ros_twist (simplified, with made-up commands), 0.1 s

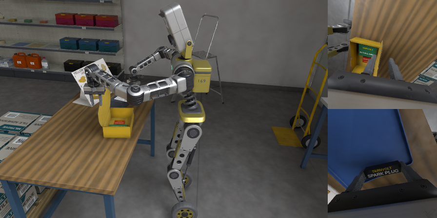R 398 -409 848, 0 0 -100, -80 60 0, 93. L 552 201 1066, 0 -9 -100, 100 1 0, 35. Base. Camera 202 1471 1723, -3 -88 -48, -100 2 3

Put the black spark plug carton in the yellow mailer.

right_twist: {linear: {x: 0.047, y: 0.175, z: 0.137}, angular: {x: 0.00, y: -0.01, z: 0.47}}
right_gripper: {position: 0.091}
left_twist: {linear: {x: 0.000, y: 0.000, z: 0.000}, angular: {x: 0.00, y: 0.00, z: 0.00}}
left_gripper: {position: 0.035}
cmd_vel: {linear: {x: 0.000, y: 0.000}, angular: {z: 0.00}}
